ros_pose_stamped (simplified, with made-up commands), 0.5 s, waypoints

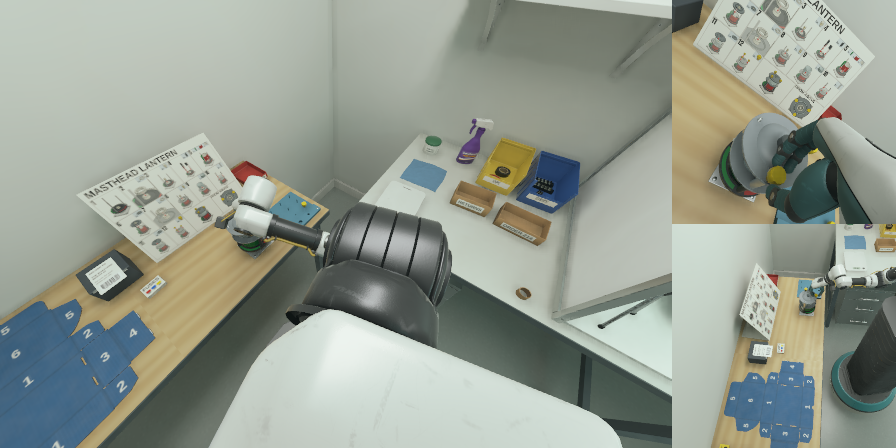R 424 -369 972, -1 -1 -100, 95 -33 0, 21, tips 17 28 124, 25 64 125, 5 65 125, -10 43 56, -22 42 51. Base. Head -69 54. Camera 17 -73 1553, 22 -55 -81, -93 -37 0
pose: {position: {x: 0.4243, y: -0.3693, z: 0.9717}, orientation: {x: 0.814, y: 0.581, z: -0.005, w: 0.003}}
gripper: {position: 0.0208}
thumb: {thumb_x: 0.0169, thumb_y: 0.0285, thumb_z: 0.1240}
index: {index_x: 0.0247, index_y: 0.0638, index_z: 0.1252}
middle: {middle_x: 0.0055, middle_y: 0.0648, middle_z: 0.1254}
ring: {ring_x: -0.0104, ring_y: 0.0430, ring_z: 0.0561}
little: {little_x: -0.0219, little_y: 0.0418, little_z: 0.0507}
base: {forward: 0.0000, left: 0.0000, turn_left: 0.000}
head: {pan: -1.196, tilt: 0.940}

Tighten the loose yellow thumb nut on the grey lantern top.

pose: {position: {x: 0.4255, y: -0.3667, z: 0.9717}, orientation: {x: 0.445, y: 0.896, z: -0.002, w: -0.001}}
gripper: {position: 0.0205}
thumb: {thumb_x: 0.0167, thumb_y: 0.0287, thumb_z: 0.1240}
middle: {middle_x: 0.0055, middle_y: 0.0649, middle_z: 0.1253}
ring: {ring_x: -0.0104, ring_y: 0.0421, ring_z: 0.0571}
little: {little_x: -0.0214, little_y: 0.0416, little_z: 0.0509}
base: {forward: 0.0002, left: -0.0006, turn_left: 0.000}
head: {pan: -1.195, tilt: 0.940}
